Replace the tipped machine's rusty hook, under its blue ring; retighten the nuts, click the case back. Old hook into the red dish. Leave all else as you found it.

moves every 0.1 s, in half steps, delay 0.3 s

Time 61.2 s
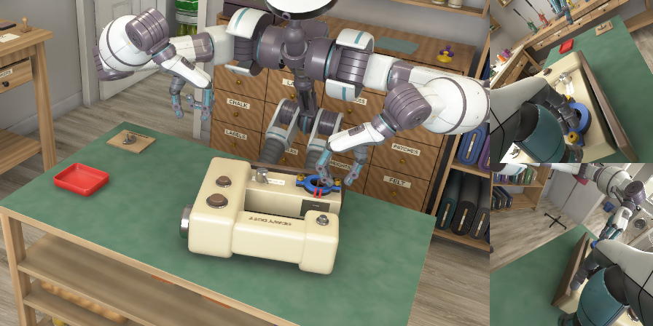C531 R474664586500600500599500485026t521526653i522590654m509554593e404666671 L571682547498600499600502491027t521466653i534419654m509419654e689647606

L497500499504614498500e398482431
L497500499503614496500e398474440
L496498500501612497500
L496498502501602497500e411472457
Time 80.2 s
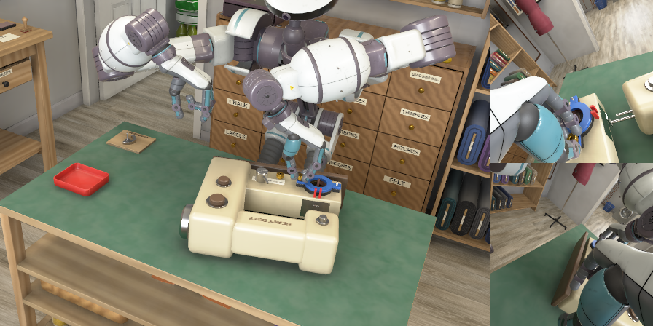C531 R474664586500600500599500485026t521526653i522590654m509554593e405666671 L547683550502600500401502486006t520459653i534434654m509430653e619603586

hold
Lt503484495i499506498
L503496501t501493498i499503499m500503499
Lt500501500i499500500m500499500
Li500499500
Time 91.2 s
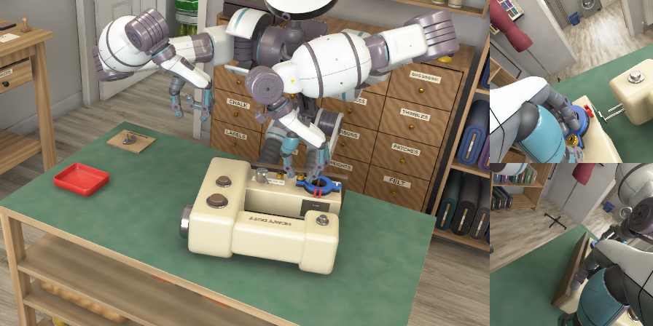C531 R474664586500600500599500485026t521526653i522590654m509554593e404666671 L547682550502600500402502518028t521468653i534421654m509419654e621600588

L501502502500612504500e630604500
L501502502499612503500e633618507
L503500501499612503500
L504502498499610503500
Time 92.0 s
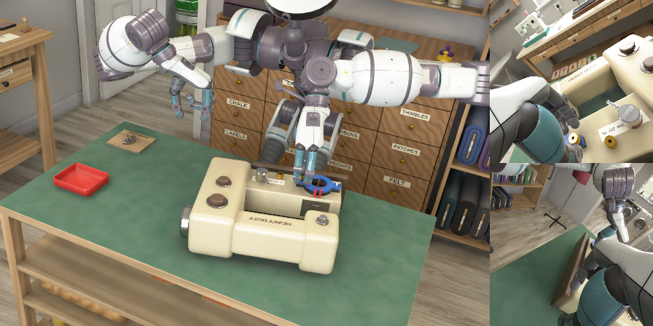C531 R474664586500600500599500485026t521526653i522590654m509554593e404666671 L548682550502600498514502599026t521466653i534419654m509418654e663629591

L501502497503584505500
L501498497503582505500
L500500500502582504500e504522498
L499500498502582504500
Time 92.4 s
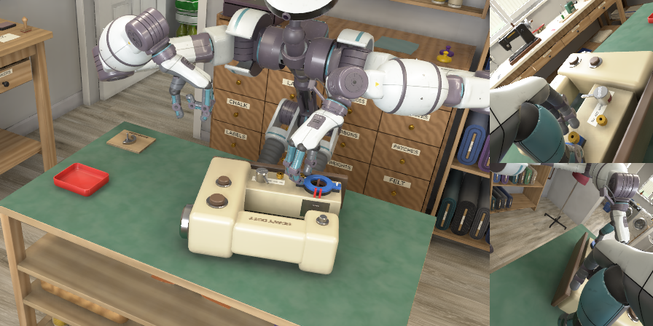C531 R474664586500600500599500485026t521526653i522590654m509554593e404666671 L548682550500600498571501571026t521466653i534419654m509418654e677638597

L499500498502582504500
L499500498503584501500e464516469
L499500498503590501500
L497500499504598500500e430508450
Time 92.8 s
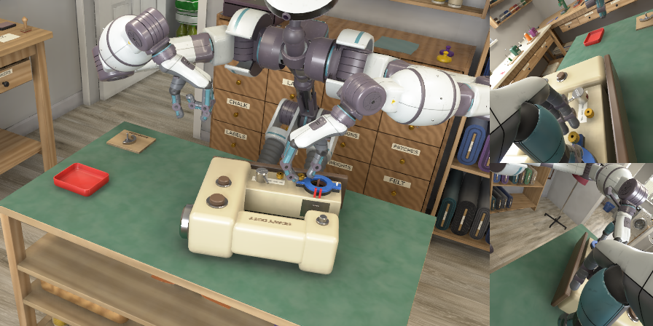C531 R474664586500600500599500485026t521526653i522590654m509554593e404666671 L548682550499600498598502522026t521465653i534419654m509418654e678642598

L497502499504604500500
L497500499504610498500e400504439
L497500499502612499500
L496498500502614499500e386484448
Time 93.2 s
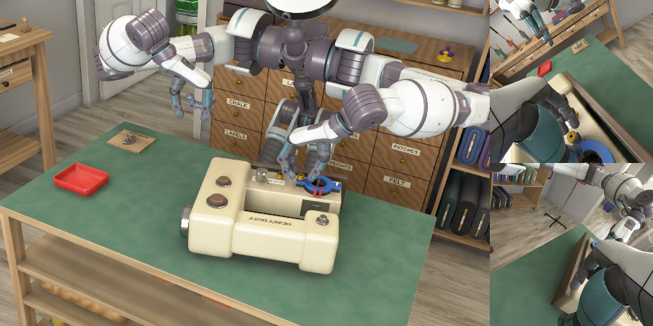C531 R474664586500600500599500485026t521526653i522590654m509554593e404666671 L548682550498600500592502460026t521465653i534419654m509418654e670645591

L496500502501614497500e386478457
L496496502500610496500
L498498501502592495500e415482473
L497500499502574495500e434438493
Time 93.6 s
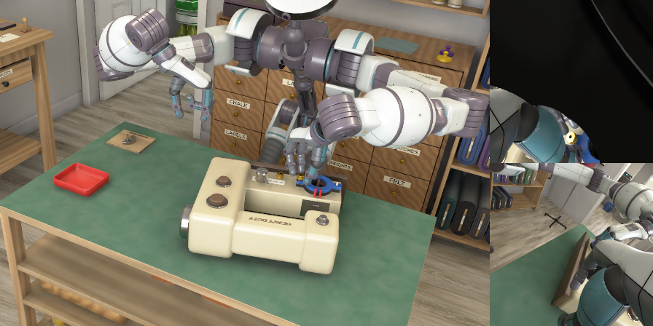C531 R474664586500600500599500485026t521526653i522590654m509554593e404666671 L548682550497600501538502407026t521465653i534419654m509418654e650646580

L497500499500564496500e445390510
L499496503499560498500e448382517
L499494503499556498500e454398521
L501500502499542498500e466430517
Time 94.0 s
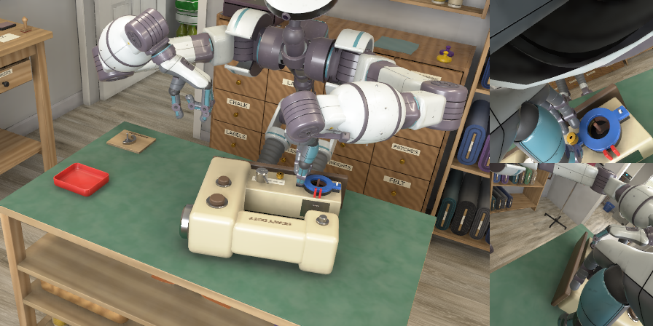C531 R474664586500600500599500485026t521526653i522590654m509554593e404666671 L547682550500600502478502402026t521465653i534419654m509418654e634640575

L501502497499526498500
L501502497e491484505
hold
hold
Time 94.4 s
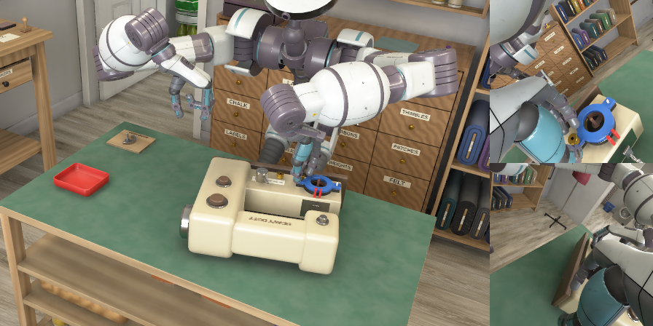C531 R474664586500600500599500485026t521526653i522590654m509554593e404666671 L547682551501600502447502415026t521465653i534419654m509418654e625621579

hold
hold
hold
hold
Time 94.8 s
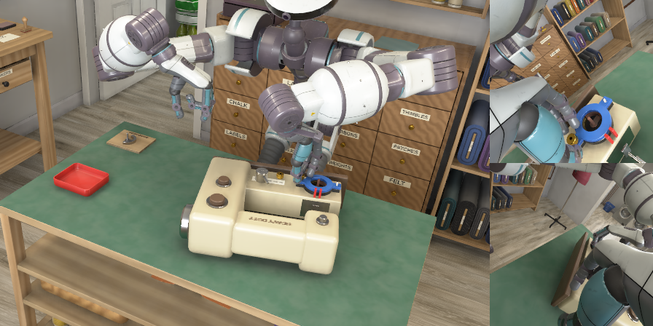C531 R474664586500600500599500485026t521526653i522590654m509554593e404666671 L548682550501600502445502417026t521465653i534419654m509418654e624619579

L500502500t500498500i500502500m500503500
L500504500t500496500i500504500m500505500
Lm500505500
Lt500497500i500504500m500505500
Lt500497500i500504500m500505500
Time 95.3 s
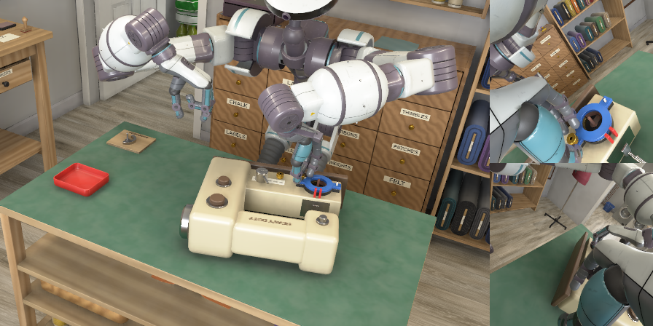C531 R474664586500600500599500485026t521526653i522590654m509554593e404666671 L548682550501600502445502417024t522465653i534420654m509420654e624619579

Lt500497500i500504500m500505500
Lt499500500i500504500m500505500
Lt500502500i500504500m500505500
Li500504500m500500499
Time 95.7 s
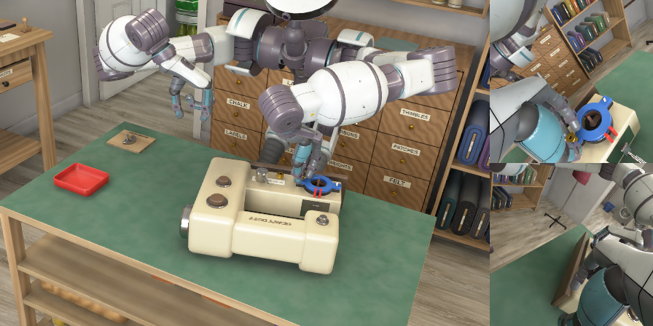C531 R474664586500600500599500485026t521526653i522590654m509554593e404666671 L547683550501600502445502417015t522461653i534425654m509426655e624619579

Li500505500m500499499
Li500505500
L500500500500498500500i500505500
L500500500500480500500t500496499i499501499m500502499
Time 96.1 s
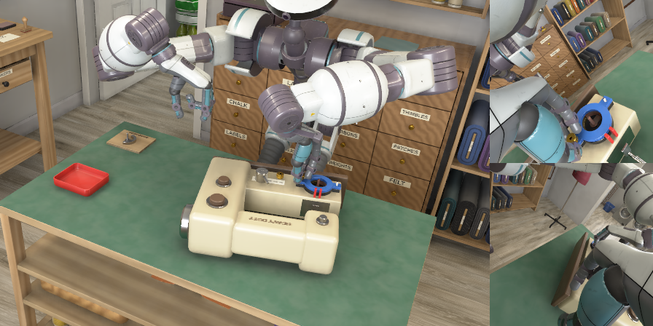C531 R474664586500600500599500485026t521526653i522590654m509554593e404666671 L548683550501600502445502417013t522462653i534430654m509428655e624619579

L500500500500454500500t501490498i498503498m500505498e520502504
L501502497500424500500t501486497i498505498m499507498
L502500499498402501500t501490498i499504499m499505499e574536505
L502500499499390503500t500490498i499506498m499506498e598564504
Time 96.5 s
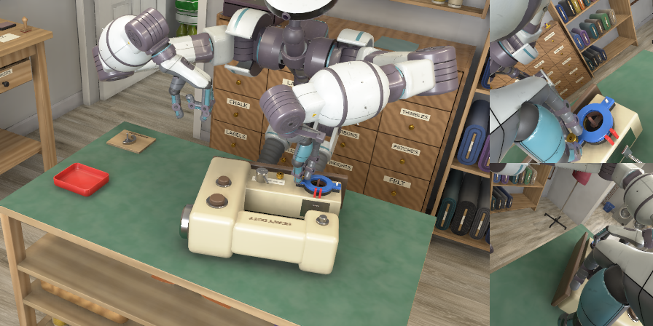C531 R474664586500600500599500485026t521526653i522590654m509554593e404666671 L548683550501600502452502412011t522461653i534433655m509428654e625619579

L502502499501388502500t500490497i498508497m500507497e611576511
L502502499501386502500t500488496m500507497e617570524
L502502499499386503500e619556536
L502500499500386504500
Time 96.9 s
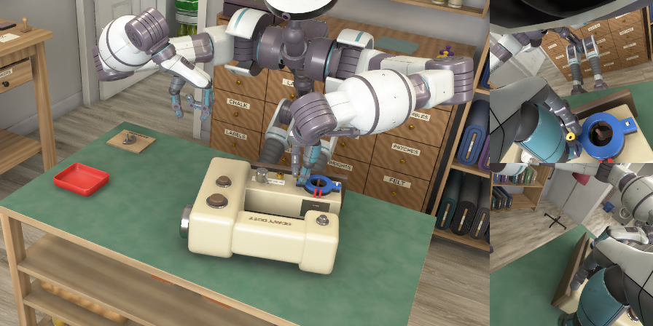C531 R474664586500600500599500485026t521526653i522590654m509554593e404666671 L548683550501600501517501401008t522459653i534433655m508429654e637625580

L503500496500388504500
L503500496497394504500
L501500497497402504500
L501500497497410504500e563488549
